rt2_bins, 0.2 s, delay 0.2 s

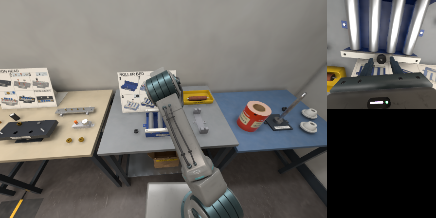R 652 145 94, 1 0 -100, -25 97 0, 48. Base. Camera 5 150 726, 70 0 -71, -1 -100 0

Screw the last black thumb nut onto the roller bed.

0 120 138 132 128 128 197 138 128 128 128
